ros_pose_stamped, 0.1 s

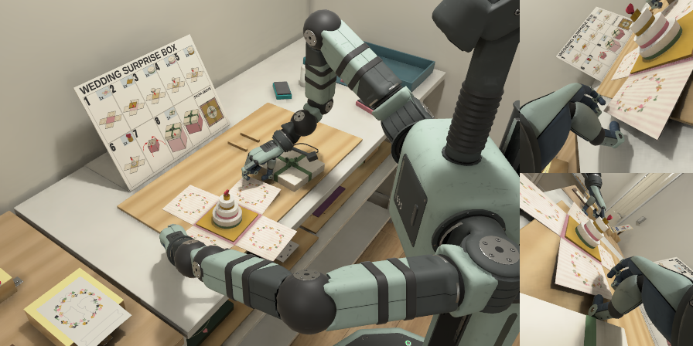R 415 -326 27, 32 14 -94, 85 40 35, 24, tips 14 14 90, 13 65 91, 5 36 63, -8 34 56. L 601 -78 28, 14 -32 -94, -39 85 -35, 23, tips 14 -15 90, 13 -64 92, 5 -36 62, -9 -34 56. Base. Camera 468 718 880, -5 -78 -62, -100 6 1
right_pose: {position: {x: 0.4146, y: -0.3258, z: 0.0272}, orientation: {x: 0.528, y: 0.831, z: 0.146, w: 0.098}}
right_gripper: {position: 0.0238}
right_thumb: {thumb_x: 0.0135, thumb_y: 0.0141, thumb_z: 0.0905}
right_index: {index_x: 0.0134, index_y: 0.0647, index_z: 0.0913}
right_middle: {middle_x: 0.0052, middle_y: 0.0363, middle_z: 0.0628}
right_ring: {ring_x: -0.0083, ring_y: 0.0337, ring_z: 0.0558}
left_pose: {position: {x: 0.6014, y: -0.0784, z: 0.0283}, orientation: {x: -0.208, y: 0.962, z: -0.173, w: 0.038}}
left_gripper: {position: 0.0232}
left_thumb: {thumb_x: 0.0139, thumb_y: -0.0146, thumb_z: 0.0905}
left_index: {index_x: 0.0134, index_y: -0.0643, index_z: 0.0917}
left_middle: {middle_x: 0.0050, middle_y: -0.0365, middle_z: 0.0624}
left_ring: {ring_x: -0.0086, ring_y: -0.0340, ring_z: 0.0555}
base: {forward: 0.0000, left: 0.0000, turn_left: 0.000}

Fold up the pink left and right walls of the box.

right_pose: {position: {x: 0.4138, y: -0.3270, z: 0.0254}, orientation: {x: 0.531, y: 0.836, z: 0.116, w: 0.081}}
right_gripper: {position: 0.0240}
right_thumb: {thumb_x: 0.0137, thumb_y: 0.0146, thumb_z: 0.0905}
right_index: {index_x: 0.0134, index_y: 0.0648, index_z: 0.0913}
right_middle: {middle_x: 0.0052, middle_y: 0.0363, middle_z: 0.0622}
right_ring: {ring_x: -0.0083, ring_y: 0.0337, ring_z: 0.0561}
left_pose: {position: {x: 0.6017, y: -0.0769, z: 0.0293}, orientation: {x: -0.208, y: 0.965, z: -0.156, w: 0.033}}
left_thumb: {thumb_x: 0.0138, thumb_y: -0.0145, thumb_z: 0.0905}
left_index: {index_x: 0.0134, index_y: -0.0645, index_z: 0.0917}
left_middle: {middle_x: 0.0050, middle_y: -0.0365, middle_z: 0.0626}
left_ring: {ring_x: -0.0086, ring_y: -0.0340, ring_z: 0.0548}
